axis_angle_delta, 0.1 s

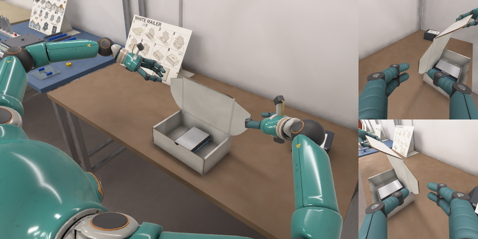R 648 -227 1067, 51 72 -47, 82 -58 -1, 37, tips 0 -27 145, 12 27 147, -12 27 147. L 651 210 1064, 51 -72 -47, -82 -57 -1, 37, tips 0 28 145, 12 -26 147, -12 -27 147. Base. Camera -25 -481 1577, 60 52 -60, 66 -75 1

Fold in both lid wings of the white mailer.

right position: 0.4 0.8 -0.6; gripper: 3.6; thumb: 0.0 0.1 0.0; index: 0.0 -0.1 0.0; middle: 0.0 -0.1 0.0
left position: 0.4 -0.8 -0.5; rotation: -0.22 -0.14 0.96 0.2; thumb: 0.0 0.0 0.0; index: 0.0 0.1 0.0; middle: 0.0 0.1 0.0
base: 0.0 0.0 0.0
